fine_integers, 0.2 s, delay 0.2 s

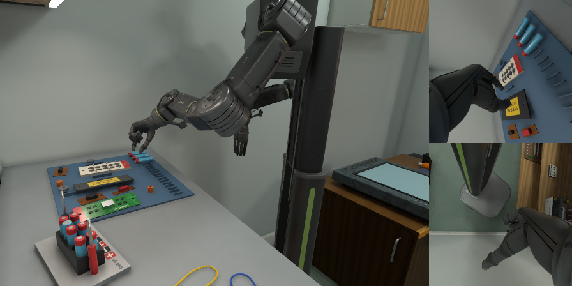R 87 -250 864, -5 -60 -80, 10 79 -60, 81, tips 13 -10 103, 18 89 104, 3 90 105, -11 90 102, -24 88 86. L 495 97 961, 34 41 -84, -77 64 0, 12, tips 12 -22 105, 13 -57 106, 5 -37 62, -8 -34 55, -18 -33 50. Base. Camera 298 1018 1285, -6 -95 -31, -100 5 3
8674,-24954,86411,-1739,-29626,9933,8060,1258,-1038,10329,1773,8902,10426,333,8964,10528,-1053,8992,10217,-2365,8786,8575,49531,9711,96115,-11062,23620,3229,1250,1238,-2166,10451,1292,-5690,10562,517,-3661,6219,-849,-3384,5526,-1810,-3293,5013,0,0,0

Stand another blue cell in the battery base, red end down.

8669,-24959,86411,-1746,-29633,9944,8060,1252,-1034,10329,1776,8898,10428,330,8961,10529,-1056,8989,10218,-2367,8783,8577,48027,948,94278,-7364,22159,3247,1236,1276,-2092,10454,1278,-5645,10563,510,-3684,6169,-854,-3382,5531,-1788,-3296,5023,14,-4,-4
